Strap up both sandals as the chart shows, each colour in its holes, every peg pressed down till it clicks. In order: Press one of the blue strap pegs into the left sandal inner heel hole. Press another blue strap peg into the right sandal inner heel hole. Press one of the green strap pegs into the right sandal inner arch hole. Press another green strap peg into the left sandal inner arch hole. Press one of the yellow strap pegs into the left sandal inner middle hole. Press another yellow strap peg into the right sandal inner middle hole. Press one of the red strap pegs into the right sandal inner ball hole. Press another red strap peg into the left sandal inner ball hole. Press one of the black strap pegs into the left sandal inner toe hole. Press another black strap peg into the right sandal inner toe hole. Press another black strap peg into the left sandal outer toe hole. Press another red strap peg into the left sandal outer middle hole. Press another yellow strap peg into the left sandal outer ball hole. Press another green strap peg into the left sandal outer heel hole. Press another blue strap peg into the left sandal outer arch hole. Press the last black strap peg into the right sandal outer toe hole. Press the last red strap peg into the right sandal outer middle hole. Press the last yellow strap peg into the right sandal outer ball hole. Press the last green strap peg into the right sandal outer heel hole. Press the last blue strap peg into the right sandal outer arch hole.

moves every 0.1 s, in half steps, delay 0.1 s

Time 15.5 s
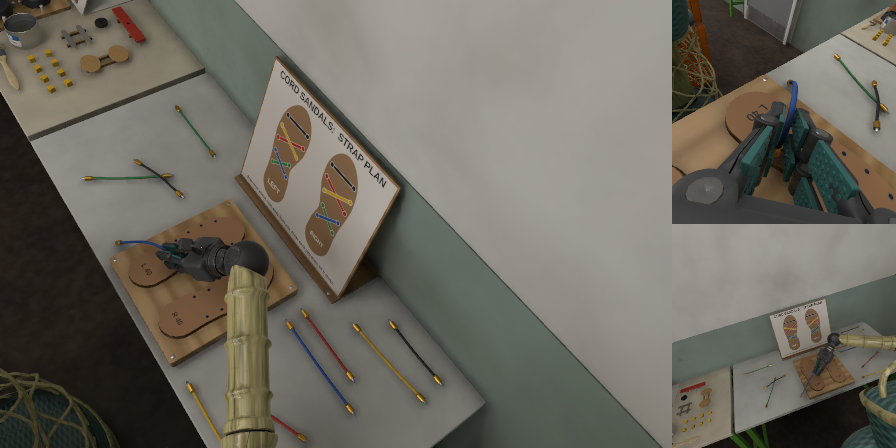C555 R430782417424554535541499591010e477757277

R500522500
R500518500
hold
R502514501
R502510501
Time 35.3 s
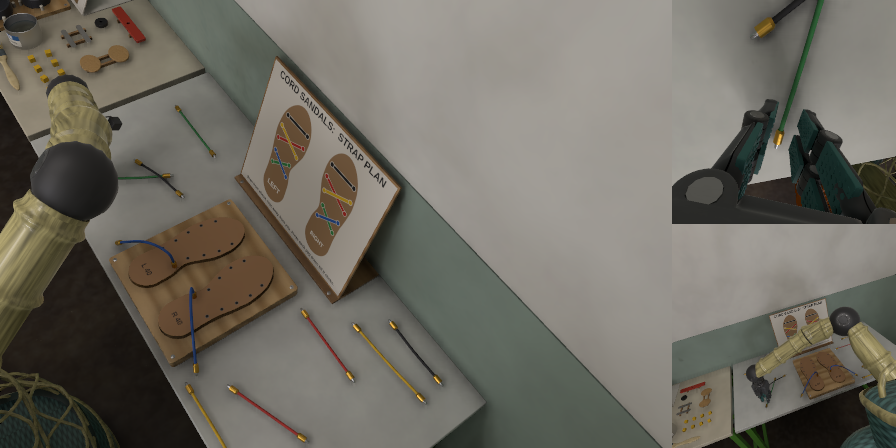C555 R376790482500600500510500401025e418676384

R498536499
R498530499500498500500e504516509
R498520499e505514507
R500514500500500500476
hold
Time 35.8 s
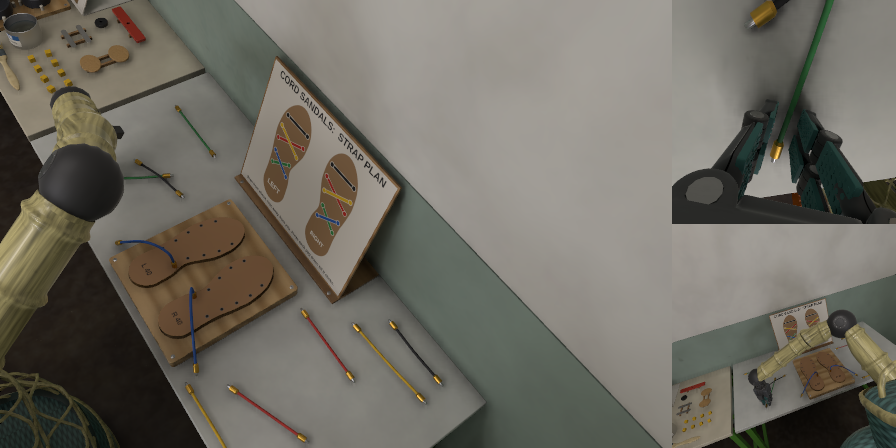C555 R376797482500600500512500401021e419680387

hold
hold
R500498500
R503490499500502500500
R505476499500506500500
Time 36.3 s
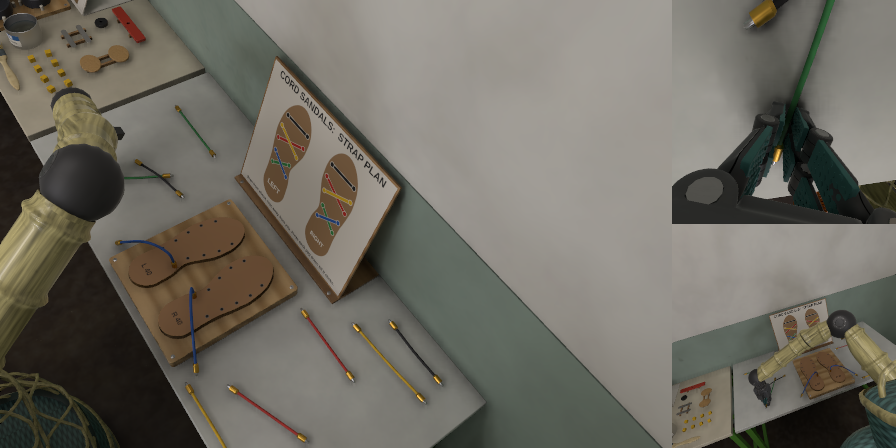C555 R376796481500600500512500401010e418679386

R506450497500510500500
R510428494500514500500e498462468
R516406489501516498500e501454459
R521392484498520499500e497446450
R524384479498524499500e493440445
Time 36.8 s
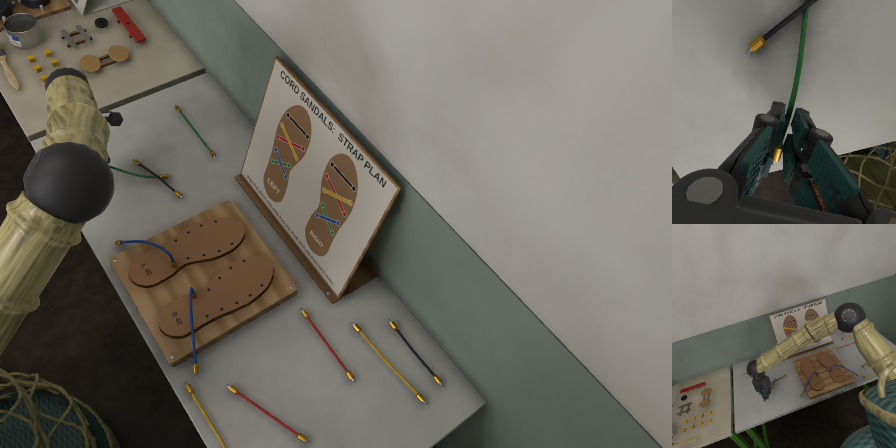C555 R380776479501600501498501400010e418668377

R527388474499526497500e490440441
R537398461497528494500e486438436
R546414446497530489500e481438433
R551430428495530485500e477436429
R559442414492530482500e472436426
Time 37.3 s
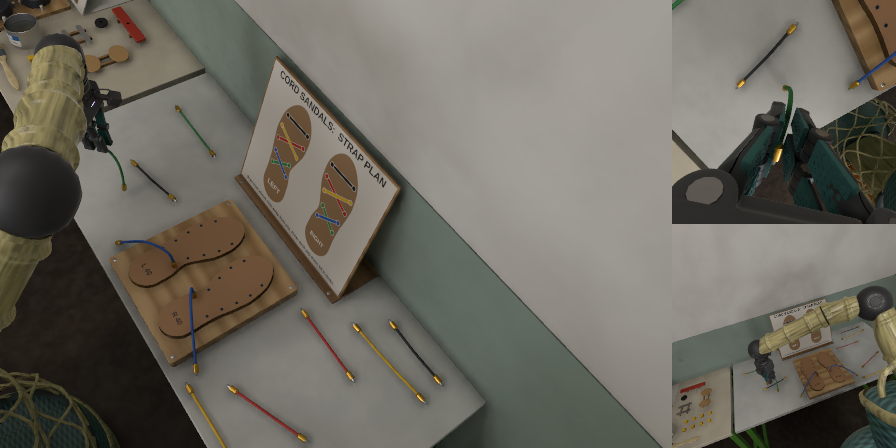C555 R390750466508600498471501404010e414651358

R563448407491530481500e469440426
R564452406489530480500e467446430
R568456408487530479500e466454436
R569460406486532480500e466460443
R569470406486532480500e469466450
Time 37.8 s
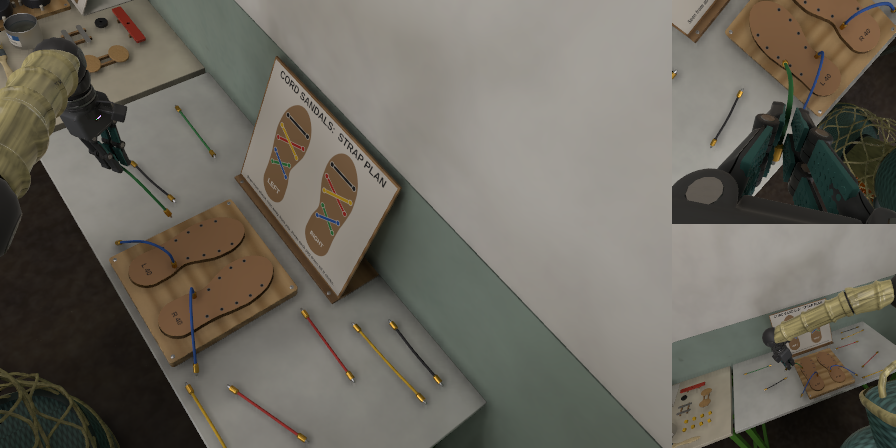C555 R408737441523596485445501416010e406637339

R572478408483530481500e474472457
R575488407482530483500e478480466
R575494407482532483500e481484473
R575498407482532483500e485488478
R577500408480530483500e490492485
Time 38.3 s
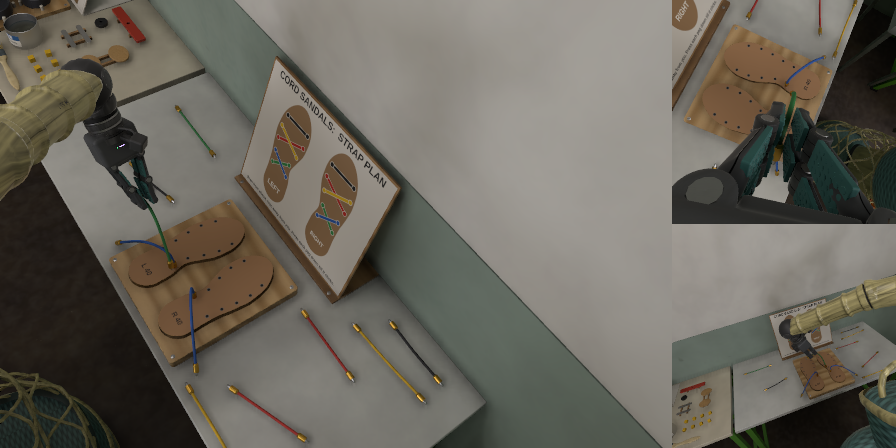C555 R428733415530588464423500436010e401631328

R579508409479530485500e496496495
R577516413479530488500e501500503
R576528414479530488500e509506512
R575538416478530487500e518514520
R571546419478528490500e524518526
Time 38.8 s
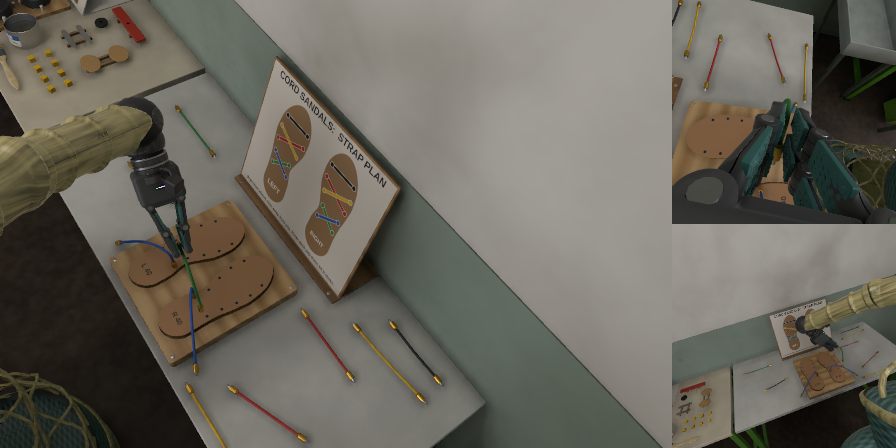C555 R448739391526576441408500460010e403632328

R563552424479524492500e527522530
R549556443481520493500e531526539
R535560467484516495500e530532548
R518564501489512496500e528536558
R500568528494510499500e526540566
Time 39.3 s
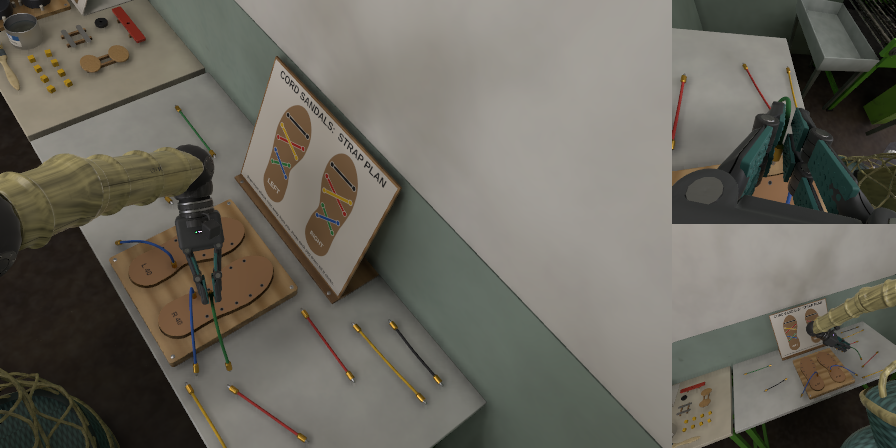C555 R460754380517565426403500478010e411640339

R488568544498506499500e521540568
R480570551500504500500e497536580
R477568551e476532588
R475564550e483532576
R480554539e500530551
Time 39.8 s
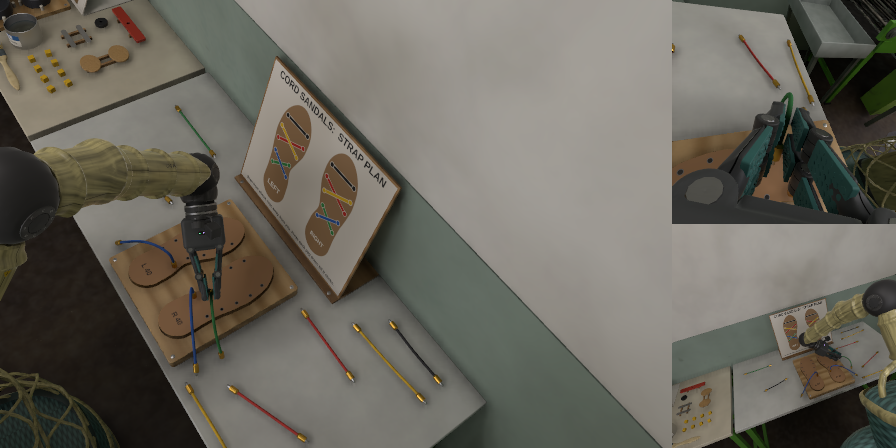C555 R455772393514564424402500482010e411650360

R487542527e506526534
R493528517e505518519
R494516510
R497508505
hold
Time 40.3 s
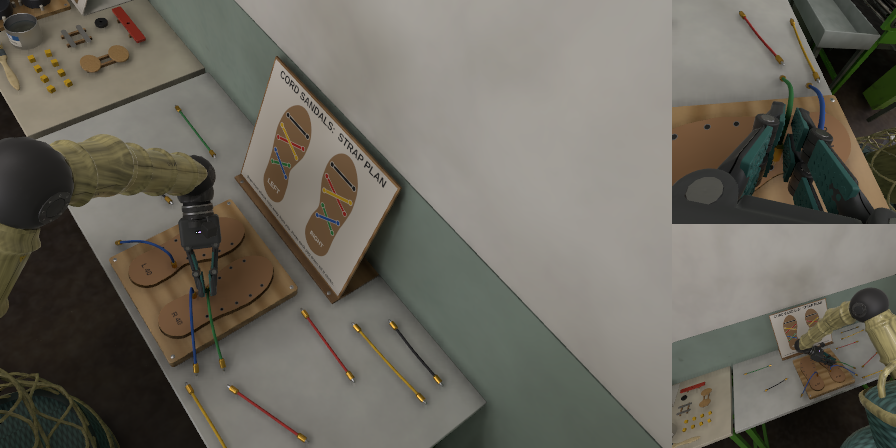C555 R453779397514564425402500481010e412655366

hold
hold
hold
hold
hold
R498502503492500498500
